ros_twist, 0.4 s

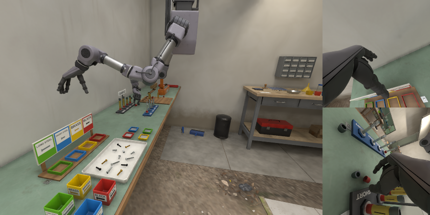R 402 -258 34, 25 34 -91, -67 74 9, 21, tips 15 21 125, 23 71 126, 5 44 74, -11 40 66, -27 37 60. L 593 425 283, 0 0 -100, -100 0 0, 96, tips 15 12 123, 26 -105 124, 5 -106 125, -16 -106 122, -40 -102 103. Base. Camera 110 1223 464, 2 -95 -31, -100 -3 2

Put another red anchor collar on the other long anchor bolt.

right_twist: {linear: {x: 0.000, y: 0.000, z: -0.009}, angular: {x: 0.01, y: 0.01, z: 0.02}}
right_gripper: {position: 0.020}
right_thumb: {thumb_x: -0.001, thumb_y: 0.006, thumb_z: -0.001}
right_index: {index_x: 0.000, index_y: -0.003, index_z: 0.000}
right_middle: {middle_x: 0.000, middle_y: 0.000, middle_z: 0.000}
right_ring: {ring_x: 0.000, ring_y: 0.000, ring_z: 0.000}
right_little: {little_x: 0.000, little_y: 0.000, little_z: 0.000}
left_twist: {linear: {x: 0.000, y: 0.000, z: 0.000}, angular: {x: 0.00, y: 0.00, z: 0.00}}
left_gripper: {position: 0.096}
left_thumb: {thumb_x: 0.000, thumb_y: 0.000, thumb_z: 0.000}
left_index: {index_x: 0.000, index_y: 0.000, index_z: 0.000}
left_middle: {middle_x: 0.000, middle_y: 0.000, middle_z: 0.000}
left_ring: {ring_x: 0.000, ring_y: 0.000, ring_z: 0.000}
left_little: {little_x: 0.000, little_y: 0.000, little_z: 0.000}
cmd_vel: {linear: {x: 0.000, y: 0.000}, angular: {z: 0.000}}
